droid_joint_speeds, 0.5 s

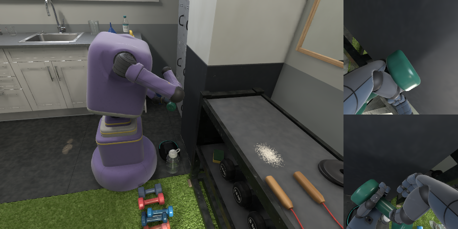R joints 74 17 -87 117 36 -103 121, 445 -16 728, -12 23 -97, 88 -42 -21, 44, tips 17 11 106, 26 70 106, 7 70 106. L joints 24 18 -68 83 64 48 135, 477 23 701, 54 -30 78, -69 37 62, 0, tips 17 -40 103, 26 -43 105, 7 -43 105. Torso joints 197. Camera 178 -1210 1380, 16 81 -56, 98 -18 2

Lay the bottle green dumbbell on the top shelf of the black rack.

[-0.12, -0.06, -0.14, -0.17, -0.17, 0.15, 0.08, 0.47, 0.000, 0.000, 0.000, 0.000, 0.000, 0.000, 0.000, 0.000, 0.000, 0.00, 0.00, 0.00, 0.01, 0.00, 0.00, -0.01, 1.00, 0.000, 0.000, 0.000, 0.000, 0.000, 0.000, 0.000, 0.000, 0.000, -0.001]
